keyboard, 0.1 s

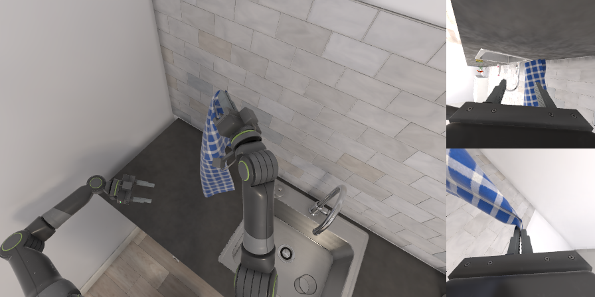R 26 406 431, -34 -4 94, -70 -65 -28, 4. L -261 939 394, 95 32 -1, 1 -1 100, 60. Camera 1267, 5 83 56, 100 -6 0

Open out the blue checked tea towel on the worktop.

R> a1 r9 s4 k1 j4 z2 L> d3 f1 s2 q1 l2
